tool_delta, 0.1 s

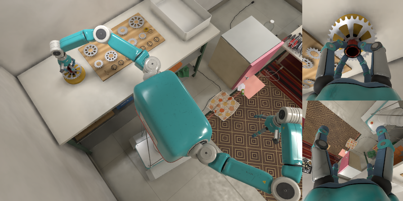R 552 1050 268, 0 100 0, -49 0 87, 126, tips 0 -73 123, 72 0 123, 0 72 123, -72 0 123. L -557 1230 734, -1 100 1, -68 0 -73, 38, tips 0 26 123, 26 0 123, 0 -25 123, -25 0 123. Base. Camera 1332, -1 93 37, 100 1 0

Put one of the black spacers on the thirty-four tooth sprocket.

R500500500r500500500 L501501501500501500485t500498500i497500499m500504499r504500499 B500500500
